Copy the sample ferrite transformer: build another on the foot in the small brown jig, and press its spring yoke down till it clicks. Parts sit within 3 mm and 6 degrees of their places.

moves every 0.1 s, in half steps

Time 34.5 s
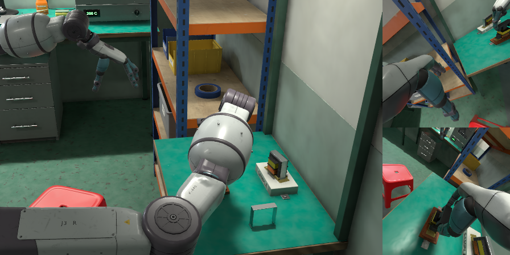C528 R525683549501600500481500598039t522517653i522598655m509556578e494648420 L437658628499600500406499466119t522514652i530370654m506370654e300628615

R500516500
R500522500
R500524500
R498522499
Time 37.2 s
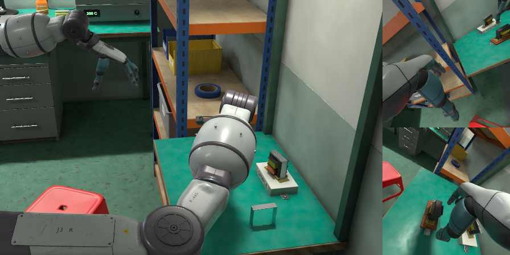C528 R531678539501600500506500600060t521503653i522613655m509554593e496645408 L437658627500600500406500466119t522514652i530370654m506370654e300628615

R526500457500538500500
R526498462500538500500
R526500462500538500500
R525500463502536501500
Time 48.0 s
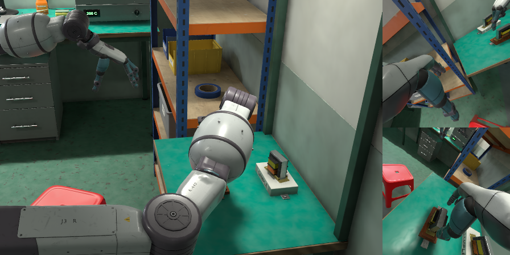C528 R525680549501600499481501598058t521504653i521612655m509554589e494645421 L437658628499600500406499466119t522514652i530370654m506370654e300628615

R477418461t500490500i500511500
R467432441499500502500t500491500i500508500
R464450434
R467464441
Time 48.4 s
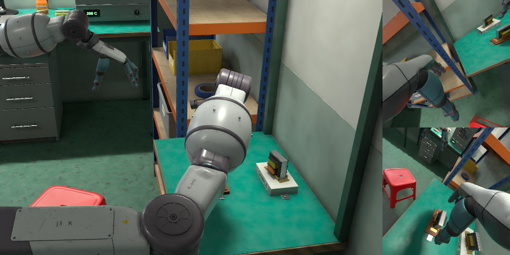C528 R519664538501600499481501598075t521493653i521624655m509554592e496640410 L437658627500600500406500466119t522514652i530370654m506370654e300628615

R473476453e503490452
R481484469e501490466
R491494486
R498498496
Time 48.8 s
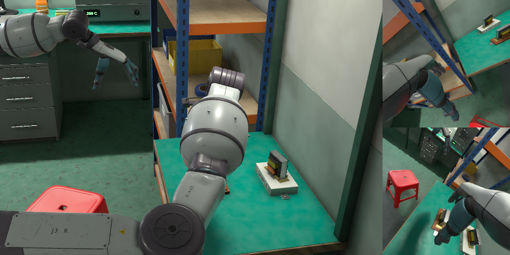C528 R515660531501600499481501598076t521492653i521624655m509554592e496638402 L437658628500600500406500466119t522514652i530370654m506370654e300628615

hold
hold
hold
hold
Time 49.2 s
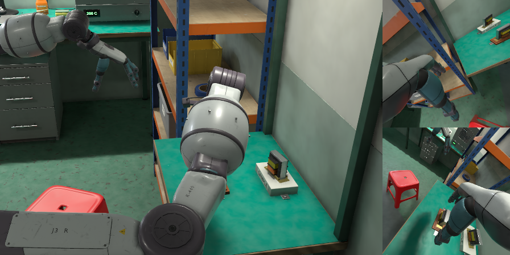C528 R515661531500600499481501598076t521492653i521624655m509554592e496638403 L437658628499600500406499466119t522514652i530370654m506370654e300628615

hold
hold
hold
hold
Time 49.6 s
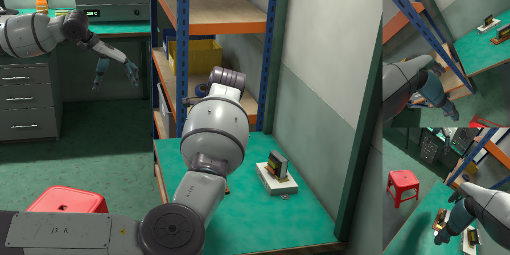C528 R515661531500600499481501598076t521492653i521624655m509554592e496638403 L437658628499600500406500466119t522514652i530370654m506370654e300628615

hold
hold
hold
hold
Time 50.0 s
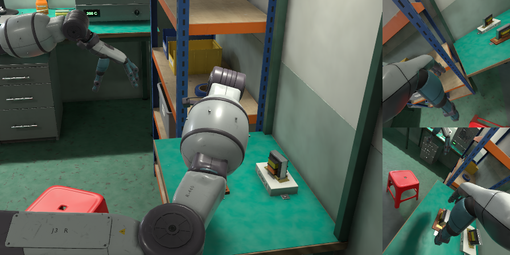C528 R515661531500600499481501598076t521492653i521624655m509554592e496638403 L437658628499600500406500466119t522514652i530370654m506370654e300628615

done
